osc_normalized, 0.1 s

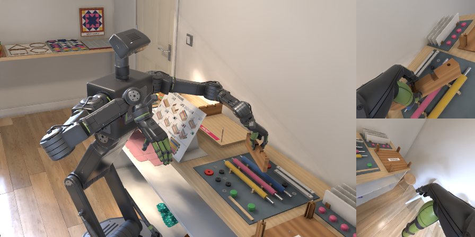R 402 -269 1171, 0 0 -100, 100 -8 0, 96, tips 15 -12 123, 21 106 124, 4 106 125, -13 107 122, -28 104 102. L 610 288 1002, 0 0 -100, -75 -67 0, 16, tips 15 -30 125, 24 -60 126, 6 -61 125, -10 -43 56, -22 -42 51. Base. Camera 1006 -1191 1857, -44 78 -44, 85 52 6

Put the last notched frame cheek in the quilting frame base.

[-0.001, 0.002, 0.001, 0.000, 0.000, 0.000, -1.00, 0.000, 0.000, 0.000, 0.000, 0.000, 0.000, 0.000, 0.000, 0.000, 0.000, 0.000, 0.000, 0.000, 0.000, 0.000, -0.058, 0.135, 0.034, -0.007, -0.001, -0.173, 0.98, 0.000, 0.000, 0.000, 0.000, 0.000, 0.000, 0.000, 0.000, 0.000, 0.000, 0.000, 0.000, 0.000, 0.000, 0.000, 0.000, 0.000, 0.000]
